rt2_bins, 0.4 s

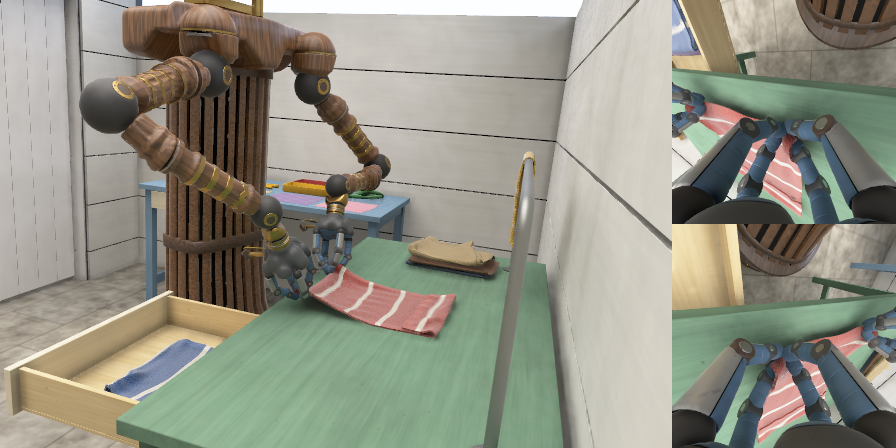R 402 -194 838, 2 52 -85, 46 75 47, 7, tips 0 -15 177, 9 -1 173, 3 12 177, -15 0 177. L 345 37 838, 27 -45 -85, -77 43 -47, 8, tips 0 14 178, 8 1 175, 3 -13 177, -16 -1 177. Base. Camera 1221 -1297 1343, -53 82 -22, 83 56 7

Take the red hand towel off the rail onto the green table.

0 128 120 132 128 128 128 174 128 112 130 144 128 131 128 146 130 110 128 130 124 135 132 128 128 128 174 128 144 129 146 128 129 127 109 130 111 129 130 128 128 128
